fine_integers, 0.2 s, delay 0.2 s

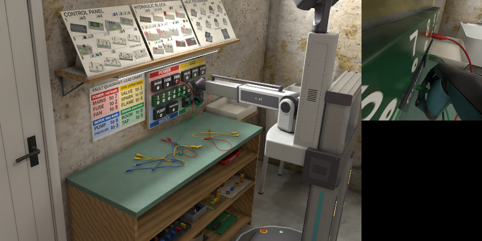R 840 -310 131, 50 14 -85, -8 -97 -21, 0, tips 16 37 104, 19 56 102, 7 32 70, -8 29 64, -17 31 57. Base. Camera -436 1900 1027, 48 -79 -37, -85 -53 2
84009,-31002,13084,-28474,2041,-7593,0,1581,3662,10441,1931,5647,10231,705,3250,6997,-814,2861,6399,-1737,3125,5675,0,0,0

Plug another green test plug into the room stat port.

83859,-30763,13003,-28483,1975,-7554,0,1642,3610,10458,1901,5663,10294,695,3261,7033,-717,2860,6397,-1668,3126,5732,31,-2,4
